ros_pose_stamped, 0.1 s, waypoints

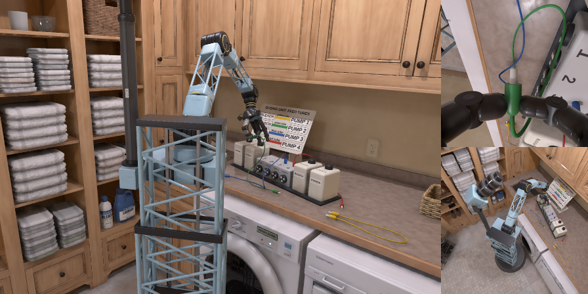R 674 -196 1214, -41 -16 -90, 76 -60 -25, 10, tips 0 -19 157, 30 95 176, 0 14 160, -30 94 176. Base. Camera -1172 -322 1669, 95 16 -27, 18 -98 2
pose: {position: {x: 0.6742, y: -0.1963, z: 1.2137}, orientation: {x: -0.864, y: -0.449, z: 0.226, w: 0.025}}
gripper: {position: 0.0097}
thumb: {thumb_x: 0.0000, thumb_y: -0.0191, thumb_z: 0.1574}
index: {index_x: 0.0303, index_y: 0.0946, index_z: 0.1764}
middle: {middle_x: 0.0000, middle_y: 0.0138, middle_z: 0.1599}
ring: {ring_x: -0.0303, ring_y: 0.0944, ring_z: 0.1764}
base: {forward: 0.0000, left: 0.0000, turn_left: 0.000}

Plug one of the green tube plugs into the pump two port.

pose: {position: {x: 0.6893, y: -0.2756, z: 1.1870}, orientation: {x: -0.918, y: -0.303, z: 0.257, w: 0.013}}
gripper: {position: 0.0000}
thumb: {thumb_x: 0.0000, thumb_y: -0.0041, thumb_z: 0.1484}
index: {index_x: 0.0303, index_y: 0.0949, index_z: 0.1767}
middle: {middle_x: 0.0000, middle_y: -0.0108, middle_z: 0.1440}
